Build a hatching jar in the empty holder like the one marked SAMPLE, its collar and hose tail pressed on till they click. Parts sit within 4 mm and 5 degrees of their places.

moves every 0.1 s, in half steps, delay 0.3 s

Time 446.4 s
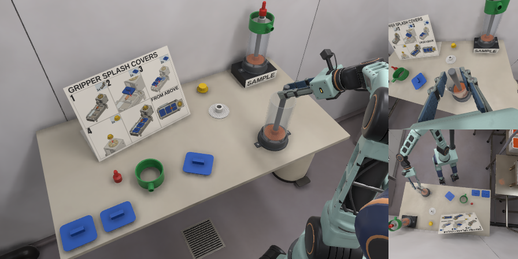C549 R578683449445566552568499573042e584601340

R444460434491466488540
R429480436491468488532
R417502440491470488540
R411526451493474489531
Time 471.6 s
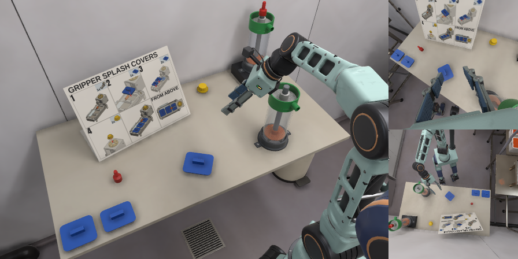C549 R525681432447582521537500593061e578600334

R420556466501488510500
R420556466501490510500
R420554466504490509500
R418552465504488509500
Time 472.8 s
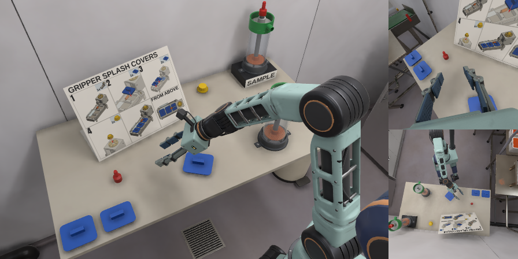C549 R470716409429570509513500599062e561607354

R456526499
R473516502501498503500
R487506502
hold
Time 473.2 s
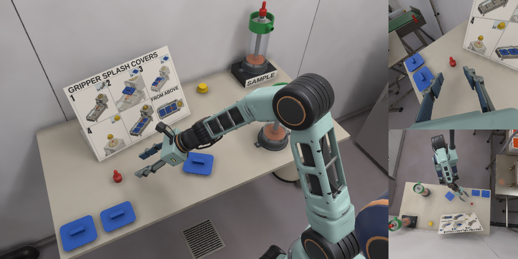C549 R453725405425566506507500600062e552614364

R499498502
hold
hold
hold
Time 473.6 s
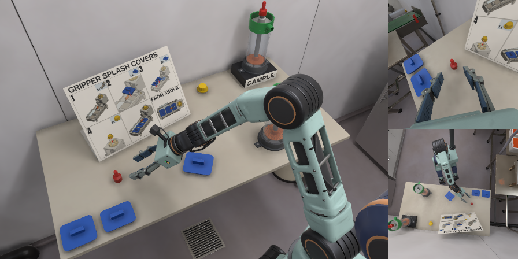C549 R449727405424565505506500600062e549616366

R487510502
R475522503
R458538503
R450546502
R447546503
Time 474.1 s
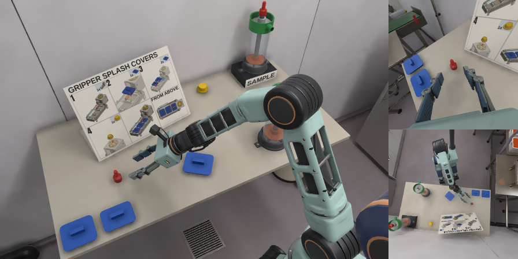C549 R448728405424565505506500600062e549617367

R449542504
R460532504
R473522502501500503482
R482516503
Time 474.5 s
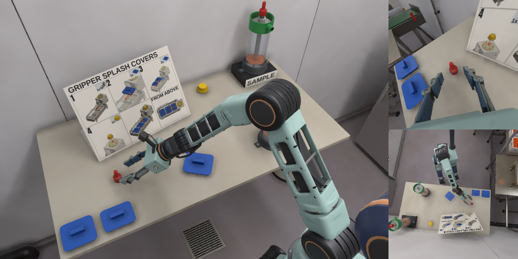C549 R438737406424565505506500600062e540625373

R487510502
R494504499
R498500499
hold
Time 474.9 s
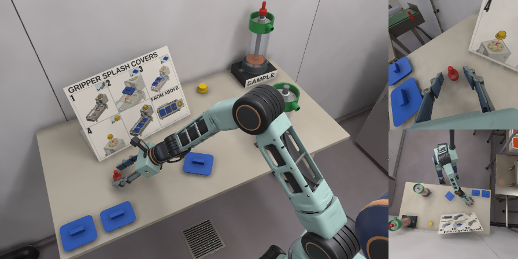C549 R431743407424564505506500600062e535631375

R499500502500500500470
hold
hold
hold
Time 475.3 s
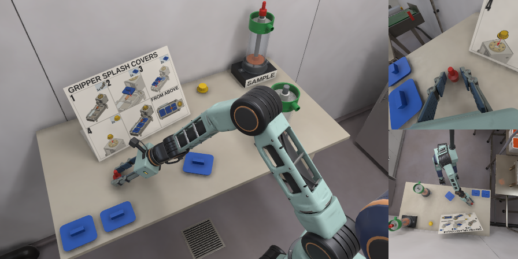C549 R430744406424564505506500600044e534632375

hold
hold
R500482500
R504460500500502500500
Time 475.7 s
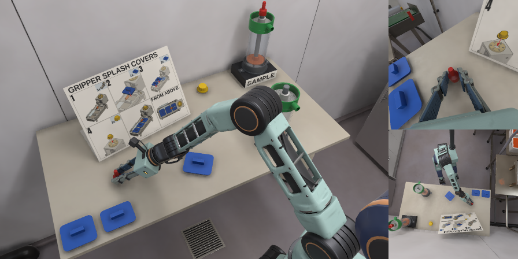C549 R430744407424564505506500600029e534632375

R520436505501504498500
R536426510500506500500
R550432514498506499500
R554450514498506499500
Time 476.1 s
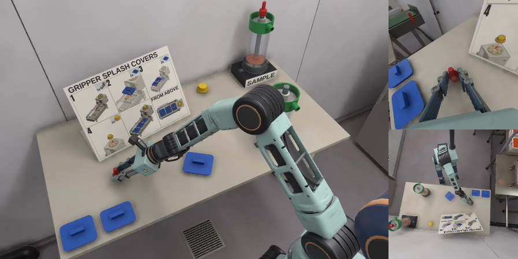C549 R430739407424564505507500600028e536630374

R543468514
R527482509500502500500
R513494506
hold
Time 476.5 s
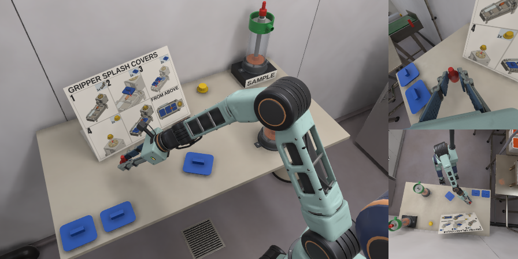C549 R440725410424565509512500599028e546619368

hold
R516492505500502500500
R536482510500504500500
R563470519500506500500
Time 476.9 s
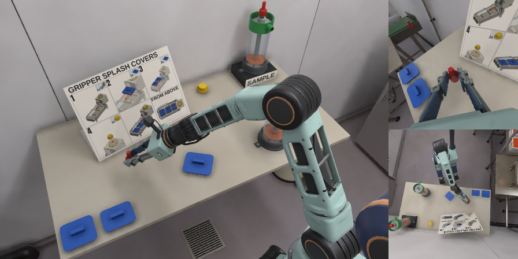C549 R444723411424565510513500599028e549617366

R582466526500508500500
R593460528500508500500
R596456527498508499500
R592450525498510499500
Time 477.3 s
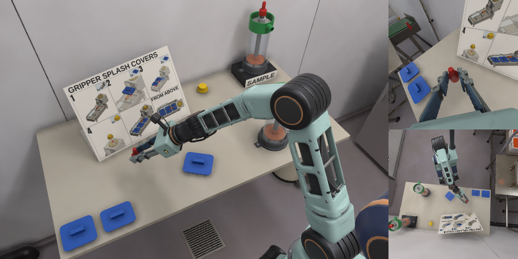C549 R452719413425565513516499599028e553613363

R589444526500512500500
R588436525500512500500
R584432523498512499500
R584430520498512499500
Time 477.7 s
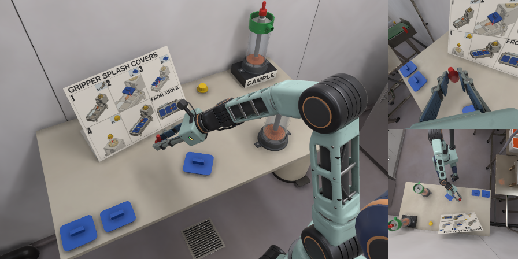C549 R472709419425564518523500597028e564606354

R584432520500512500500
R584436523500512500500
R589440526498512499500
R596446527499512497500
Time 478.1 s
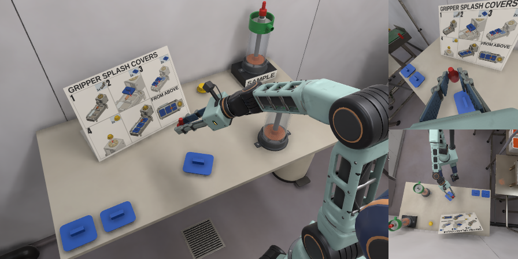C549 R491694424427564525532500595028e573601340

R597452528500512500500
R596458530500512500500
R599464534500512500500
R601470533500512500500
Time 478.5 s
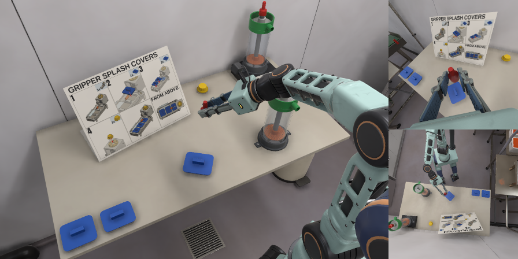C549 R511681429430565531541499591028e579600329

R603476534500512500500
R603482534498512499500
R600486535498512499500
R604488537501510498500
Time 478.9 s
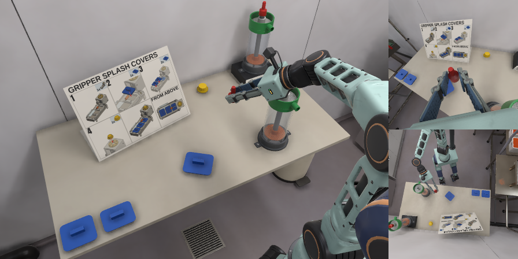C549 R533673436433564538549499587028e581600326

R602492536501510498500
R594498534500510500500
R582502531500508500500
R561506523500506500500
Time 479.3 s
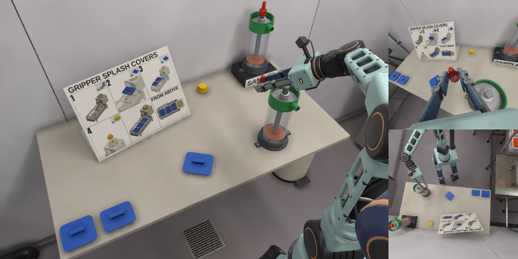C549 R556669443437565543556499583028e582600331

R538508514
R517510506
R506510501501502498500
R500508500
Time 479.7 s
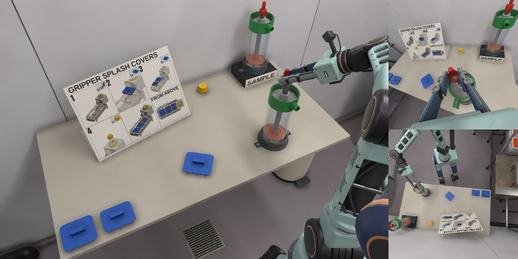C549 R575669450439565546560500580028e583601339

R498504499
hold
hold
hold
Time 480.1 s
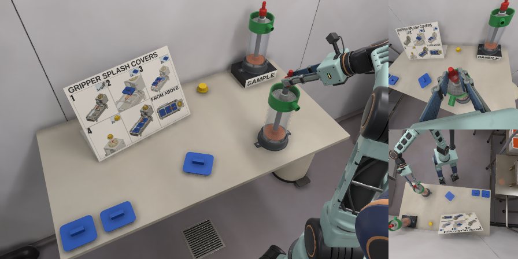C549 R577671450440565547561499579028e584601341

R500506500501500503500
R499512502
R499516502
R500514500
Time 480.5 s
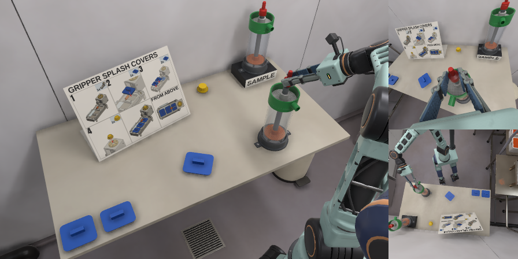C549 R577672450440565547561499579028e584601341

R500514500
R500516500
R500516500
R500512500
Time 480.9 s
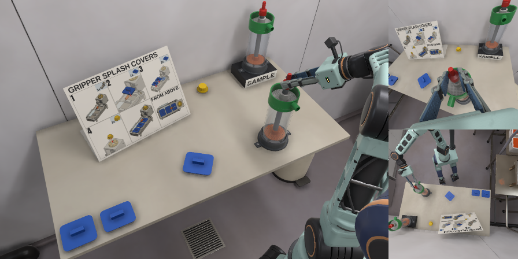C549 R577675451439564547561500579028e584602342

R500510500
R500510500
R500512500
hold
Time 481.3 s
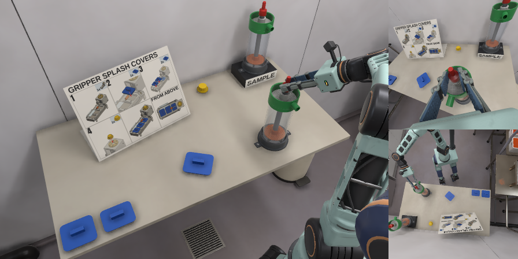C549 R577678451439564547561500579028e584602343

R500506500
R500500500
R500496500
R500492500
hold
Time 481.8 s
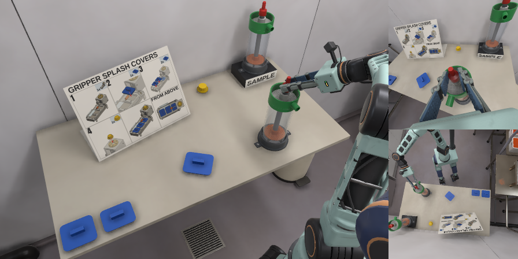C549 R577678451439564548561499579028e584602343

hold
hold
R500502500
R500506500
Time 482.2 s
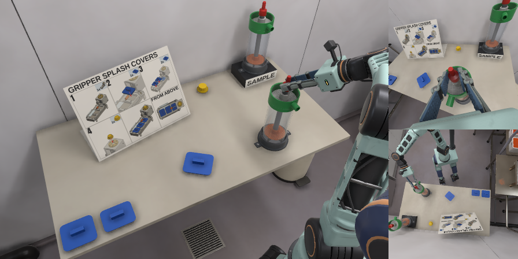C549 R577677451439564547561500579028e584602343

hold
R500502500500500500523
hold
hold
hold
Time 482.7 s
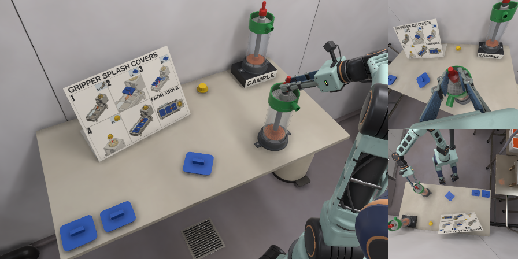C549 R577678451439564547561500579028e584602343

hold
hold
hold
hold
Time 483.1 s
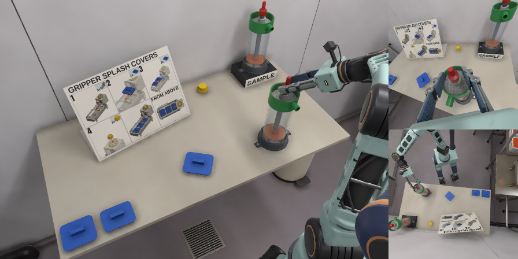C549 R577678451439564547561500579052e584602343

R510492492500500500510
R519480484500500500540
R532466475500500500540
R540456468500500500540
R547452465500500500540
R547452465500500500540
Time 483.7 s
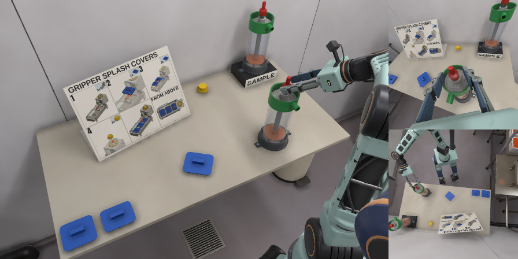C549 R579676449439564547561500579062e584601342

R542456469500500500536
R535460472
R526472481
R517484487
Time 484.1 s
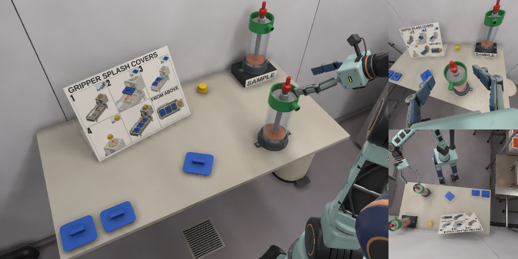C549 R589665441440564548562499579116e585601336

R508492495
hold
hold
hold
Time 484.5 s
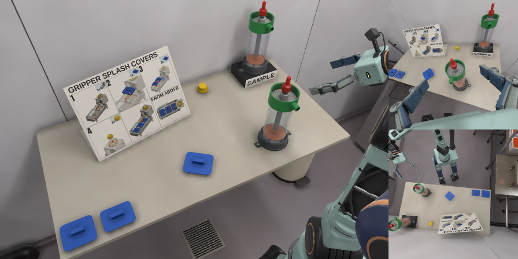C549 R595659437440564548562499579138e585600333

hold
hold
hold
hold
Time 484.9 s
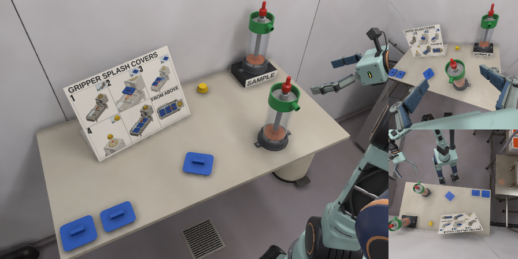C549 R595659436440564548562499579138e585600333

hold
hold
hold
hold
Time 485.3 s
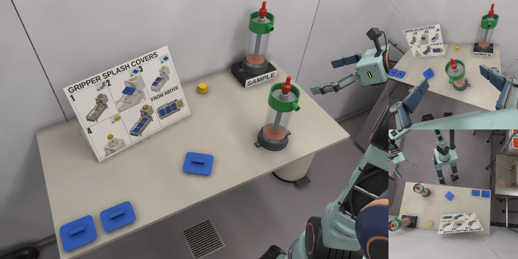C549 R595659436440564548562499579138e585600333

done
